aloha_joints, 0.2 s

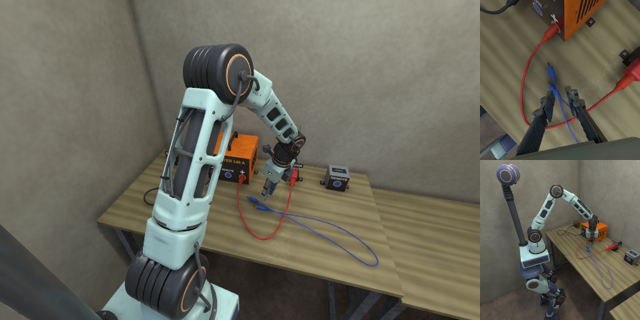R joints 2 30 -16 109 31 45 -106, 504 -58 87, 8 21 -97, 92 -38 0, 29. Torso joints 347. Base. Camera -96 -191 700, 74 31 -60, 38 -93 -1
[0.034, 0.530, -0.275, 1.898, 0.533, 0.778, -1.842, 0.21, 0.347, 0.000, 0.000, 0.000]

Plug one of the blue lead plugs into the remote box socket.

[0.006, 0.549, -0.217, 1.895, 0.546, 0.760, -1.857, 0.21, 0.347, 0.000, 0.000, 0.000]
